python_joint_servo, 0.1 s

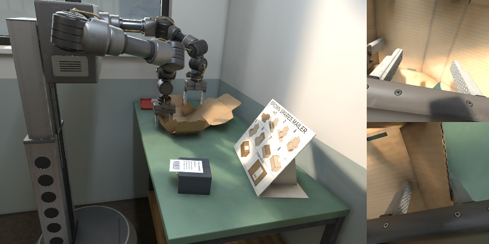R joints 79 -16 -117 74 -64 -4 89, 431 80 868, 0 0 -100, -100 -4 0, 61. L joints 92 7 -115 67 -69 13 63, 598 116 981, -3 0 -100, 100 2 -3, 86. Torso joints 856. Base. Camera 203 -1137 1407, 24 89 -38, 97 -24 6
right.servo_j([1.373, -0.280, -2.048, 1.283, -1.112, -0.069, 1.554])
right.gripper.move(0.061)
left.servo_j([1.610, 0.115, -2.002, 1.170, -1.206, 0.226, 1.098])
left.gripper.move(0.086)
torso.move(0.856)
base.move(0.000, 0.000, 0.000)

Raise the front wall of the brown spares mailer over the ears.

right.servo_j([1.375, -0.282, -2.048, 1.248, -1.112, -0.051, 1.525])
right.gripper.move(0.048)
left.servo_j([1.612, 0.115, -2.002, 1.170, -1.207, 0.227, 1.099])
